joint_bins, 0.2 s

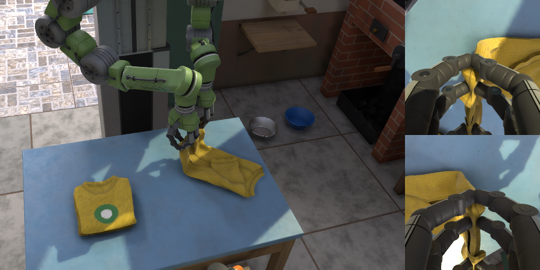R joints -41 -33 83 58 130 138 -55, 346 46 125, -3 2 -100, -71 -70 0, 0, tips 19 -2 146, 18 7 146, -18 12 147, -18 -7 147. L joints -19 -55 53 118 65 -152 -53, 261 132 124, 2 -3 -100, 71 70 0, 0, tips 19 3 147, 18 -6 148, -18 -10 147, -18 8 147. Torso joints 733. Base. Camera 1256 -332 1096, -65 32 -68, 37 93 8

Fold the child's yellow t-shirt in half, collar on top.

127 145 125 115 127 130 127 0 128 128 128 128 128 128 128 128 128 128 128 128 145 130 137 120 137 119 120 0 128 128 128 128 128 128 128 128 128 128 128 128 128 128 128 128
